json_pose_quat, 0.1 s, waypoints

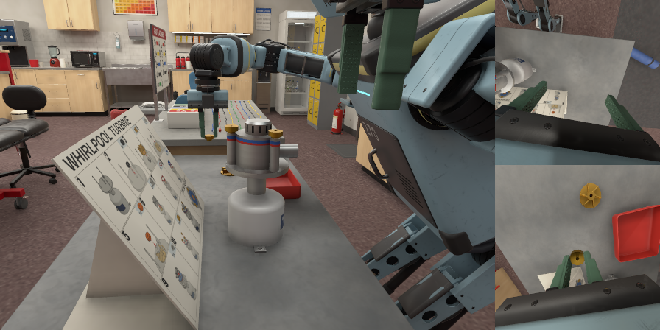R 540 -150 165, 0 1 -100, -99 -14 0, 25. L 295 417 348, 0 0 -100, 0 100 0, 110. Base. Camera 398 741 375, 3 -95 -32, -100 -4 1
{"right": {"position": [0.540, -0.150, 0.165], "rotation": [0.001, -0.754, 0.657, 0.004], "gripper": 0.025}, "left": {"position": [0.295, 0.417, 0.348], "rotation": [0.000, 0.000, 1.000, 0.000], "gripper": 0.110}, "base": [0.000, 0.000, 0.000]}

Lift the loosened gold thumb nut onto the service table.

{"right": {"position": [0.539, -0.150, 0.082], "rotation": [0.002, -0.564, 0.825, 0.003], "gripper": 0.016}}
